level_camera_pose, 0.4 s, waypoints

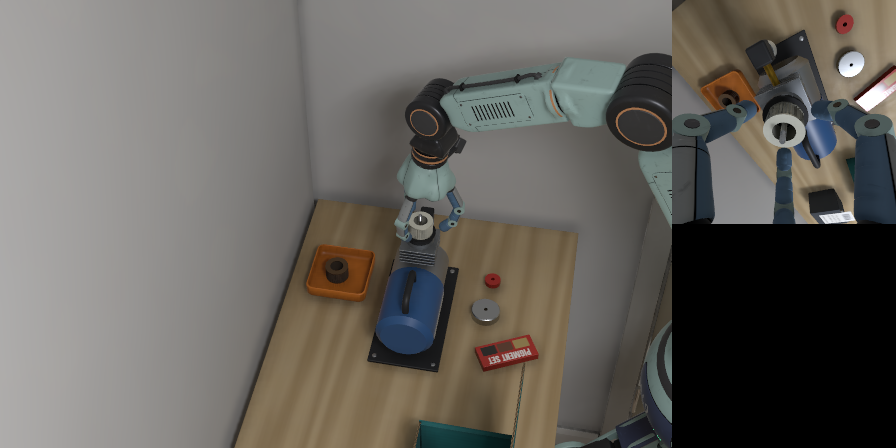R 82 1375 1320, -8 100 2, 37 4 -93, 63, tips 0 -39 147, 34 20 146, -34 20 146. Camera 1567, -3 72 69, 100 4 0
R521844580492600502537504407063t500500500i500500500m500500500

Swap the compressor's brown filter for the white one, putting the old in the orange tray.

R522833579492600502537504407063
